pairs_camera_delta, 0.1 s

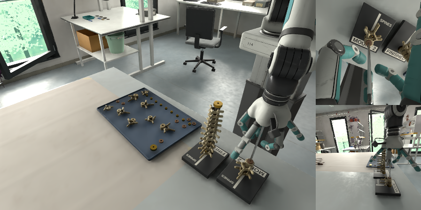R 302 107 610, 2 81 59, -29 -56 78, 23, tips 0 -20 132, 109 -35 133, 12 16 132, -12 16 132, -113 -37 129. Base. Camera 626, -2 -81 -59

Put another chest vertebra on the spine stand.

position x=+0 y=+0 z=+0 grip=+1 thumb thumb_x=+0 thumb_y=-1 thumb_z=+1 index index_x=+3 index_y=-1 index_z=-3 middle middle_x=+0 middle_y=+1 middle_z=+1 ring ring_x=-1 ring_y=+1 ring_z=+1 little little_x=+1 little_y=+1 little_z=+0
